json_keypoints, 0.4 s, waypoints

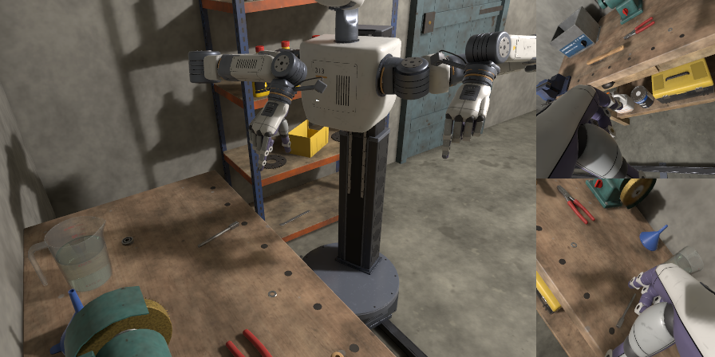R 518 50 567, 0 0 -100, 100 0 0, 72, tips 15 -12 123, 15 104 124, 6 45 79, -10 39 74, -21 37 72. L 309 417 599, 0 0 -100, -100 0 0, 71, tips 15 12 123, 15 -104 124, 6 -44 74, -10 -40 66, -21 -39 59. Base. Camera 1218 612 1015, -67 -56 -49, -61 79 -7
{"right": {"points": [518.2, 49.9, 687.3, 472.4, 50.0, 567.3, 563.9, 49.9, 567.3], "thumb": [15.1, -12.2, 123.0], "index": [15.3, 103.8, 124.4], "middle": [6.0, 44.9, 79.0], "ring": [-10.1, 39.5, 73.6], "little": [-21.2, 37.4, 72.0]}, "left": {"points": [309.5, 416.9, 719.4, 264.0, 416.9, 599.4, 355.0, 417.0, 599.4], "thumb": [15.1, 12.3, 123.0], "index": [15.3, -103.7, 124.4], "middle": [6.0, -43.8, 74.1], "ring": [-9.7, -40.3, 66.3], "little": [-20.8, -38.7, 59.5]}, "base": [0.0, 0.0, 0.000]}

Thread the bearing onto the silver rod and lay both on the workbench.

{"right": {"points": [522.3, 45.8, 685.3, 483.6, 45.9, 565.3, 561.0, 45.8, 565.3], "thumb": [15.2, -0.3, 124.0], "index": [15.3, 91.6, 125.4], "middle": [6.0, 43.9, 74.0], "ring": [-10.0, 40.3, 66.3], "little": [-21.6, 39.1, 59.2]}, "left": {"points": [317.2, 415.0, 717.4, 278.5, 414.3, 597.4, 356.0, 415.7, 597.4], "thumb": [15.2, 0.3, 124.0], "index": [15.3, -91.7, 125.4], "middle": [6.1, -43.8, 74.0], "ring": [-9.8, -40.7, 66.4], "little": [-20.7, -39.5, 59.5]}, "base": [0.0, -0.1, 0.000]}
